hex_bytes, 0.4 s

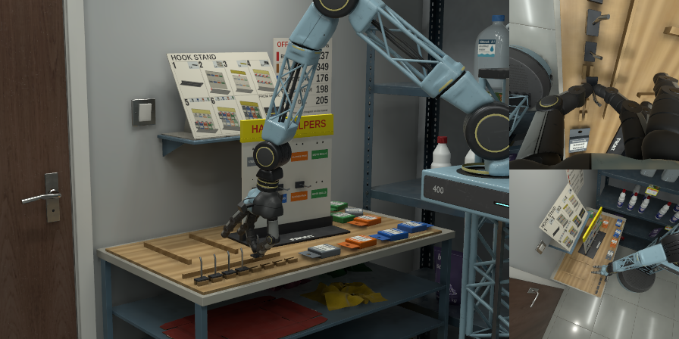R 9 579 2045, -14 98 15, -68 -21 70, 0, tips 0 -15 175, 30 107 170, 0 8 177, -30 105 172. Base. Camera 658, 0 17 98, 100 0 0

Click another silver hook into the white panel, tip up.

43388B72F4308DB53DFFE8008008008007D081F8008008008007EB811800800800
